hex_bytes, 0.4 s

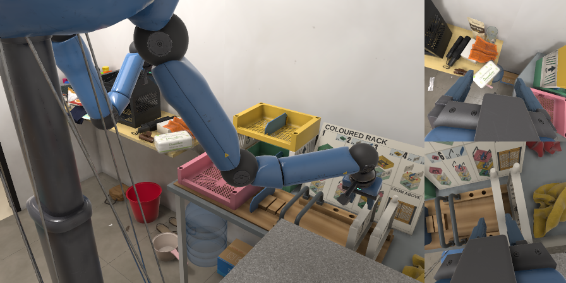R 453 628 853, 30 88 37, 77 0 -63, 44. L -214 452 1501, 35 76 54, 84 0 -54, 94. Base. Camera 1624, 0 45 89, 100 0 0

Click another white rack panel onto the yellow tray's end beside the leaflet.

7A088980A80080080087A800800800800800800000800800800
